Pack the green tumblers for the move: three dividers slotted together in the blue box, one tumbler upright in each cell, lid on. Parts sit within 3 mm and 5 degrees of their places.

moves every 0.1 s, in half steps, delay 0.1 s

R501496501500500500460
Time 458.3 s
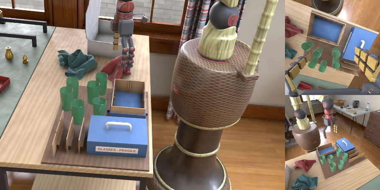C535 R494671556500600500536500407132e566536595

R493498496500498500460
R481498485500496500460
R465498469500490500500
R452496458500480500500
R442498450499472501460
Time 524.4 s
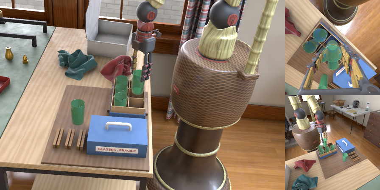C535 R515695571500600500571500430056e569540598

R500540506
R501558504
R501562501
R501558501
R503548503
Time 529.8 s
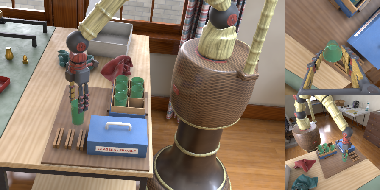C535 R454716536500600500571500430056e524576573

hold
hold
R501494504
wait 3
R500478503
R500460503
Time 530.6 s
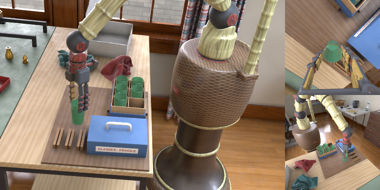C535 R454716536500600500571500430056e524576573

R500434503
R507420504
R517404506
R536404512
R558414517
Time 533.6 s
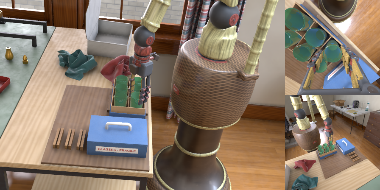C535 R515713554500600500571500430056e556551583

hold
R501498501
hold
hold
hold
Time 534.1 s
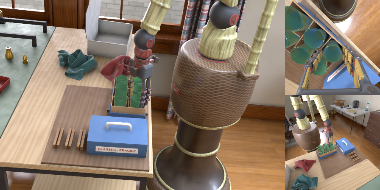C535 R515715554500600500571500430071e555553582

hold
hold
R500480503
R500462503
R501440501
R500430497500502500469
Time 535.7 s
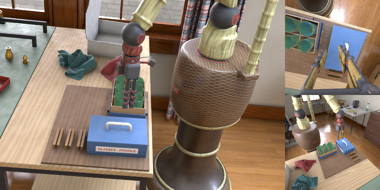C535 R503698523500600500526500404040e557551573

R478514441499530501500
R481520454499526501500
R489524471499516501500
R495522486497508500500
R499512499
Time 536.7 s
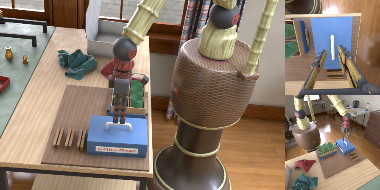C535 R498705509500600500503499400040e550561563

R501534501500500500468
R503540503
R501532501
R503518503
hold
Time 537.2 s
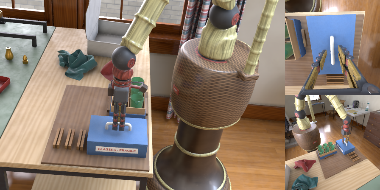C535 R498713509500600500503500400039e547565560

hold
hold
hold
hold
R500478503
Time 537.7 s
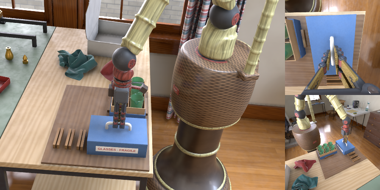C535 R498714509500600500503500400011e547566559

R503458503
R503432503499498501500
R504416507500494500500
R503412511500482500500
R502424520501470499500
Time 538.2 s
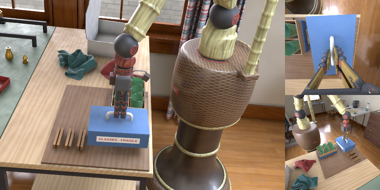C535 R498700510499600499507499400011e552558564

R505438528501464499500
R505446534500464500500
R507456543501462501500
R509462550501462501500
R510470554501462499500
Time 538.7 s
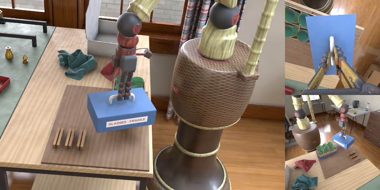C535 R499686518499600499540500408011e558549573

R508474555501464499500
R508482558500464500500
R510486560500462500500
R508488561503462500500
R508490561503462500500
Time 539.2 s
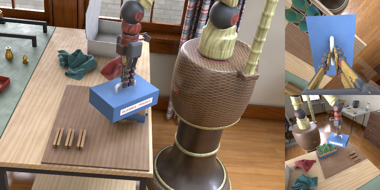C535 R501681533500600499569499427011e563543583

R510496560500464500500
R510496560500464500500
R508496561501462501500
R511496561501462501500
R511498561500462500500
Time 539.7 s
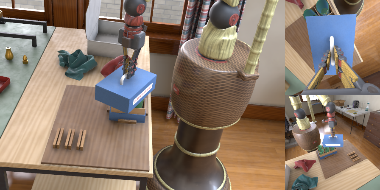C535 R503680549500600499590500456011e567539591

R508496561501464499500
R508498561503464500500
R510502560501464501500
R510508557501466501500
R508512553501470501500
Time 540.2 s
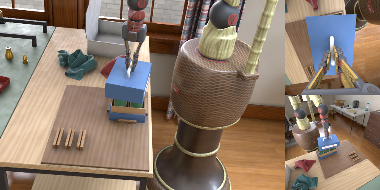C535 R505681565500600499599500488011e571537598

R506518538501480499500
R505522526501490499500
R503514511
hold
hold
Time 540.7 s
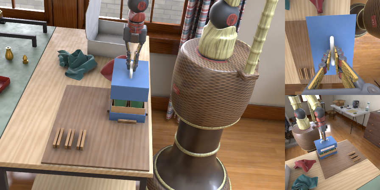C535 R506686572500600500600500501011e570538600

hold
R500512503
R500530503
R501538501
R501534501
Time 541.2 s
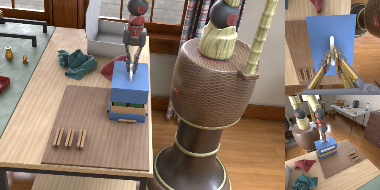C535 R506690572500600500600500501011e567540599

R501526501
R503516503
R503514503
R503516503
R501522501
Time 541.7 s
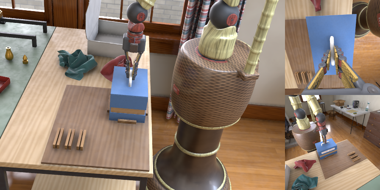C535 R506697572500600500600500501011e563543597

R500526503
R500524503
R503520503
R503510503
hold
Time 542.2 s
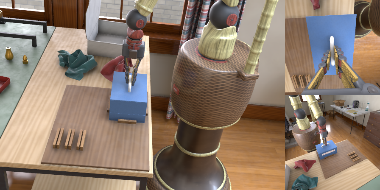C535 R506704572500600500600500501011e558546595

hold
R501500501499500499529
hold
hold
hold
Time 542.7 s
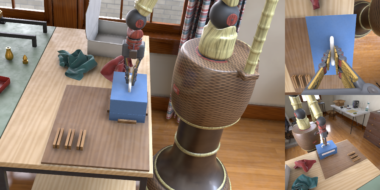C535 R506704572500600500600500501012e557547595

hold
hold
R501496504
hold
R500488503
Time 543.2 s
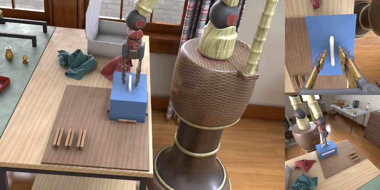C535 R506704572501600500600499501040e557547595

R501472501
R503450503
R503432503
R503418503
R501410501
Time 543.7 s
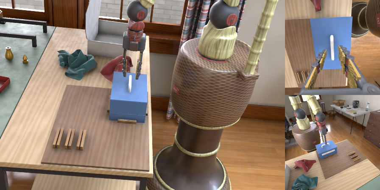C535 R506693572500600500600500501040e564542598

R499414501
R500426503
R500450503
R500476503
hold
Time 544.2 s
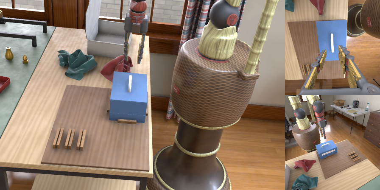C535 R506675572500600500600500501040e576535603

hold
hold
hold
hold
R503498503
hold
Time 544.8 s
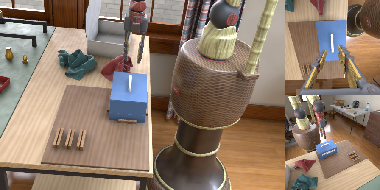C535 R506675572501600500600499501040e576535603

hold
hold
hold
hold
hold
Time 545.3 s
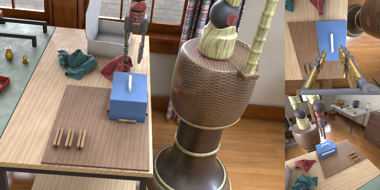C535 R506675572501600500600499501040e576535603

hold
hold
hold
hold
hold
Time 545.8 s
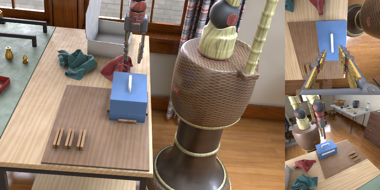C535 R506675572501600500600499501040e576535603

done
